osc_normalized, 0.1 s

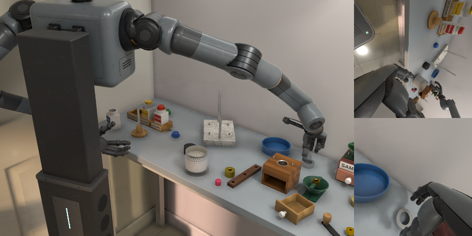R 360 -743 57, -1 1 -100, 94 -35 -1, 69, tips 17 4 124, 27 89 125, 6 90 124, -13 40 67. L 99 -68 143, 20 -91 35, -35 27 90, 96, tips 17 13 122, 29 -106 123, 6 -107 125, -18 -107 121. Base. Camera -967 -681 818, 84 30 -45, 34 -94 0

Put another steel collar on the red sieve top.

[0.000, 0.000, 0.000, -0.005, -0.002, -0.001, -0.45, 0.000, 0.000, 0.000, 0.000, 0.000, 0.000, 0.000, 0.000, 0.000, 0.000, 0.000, 0.000, 0.000, 0.000, 0.000, 0.000, 0.000, 0.000, -1.00, 0.000, 0.000, 0.000, 0.000, 0.000, 0.000, 0.000, 0.000, 0.000, 0.000, 0.000, 0.000, 0.000, 0.000, 0.000]
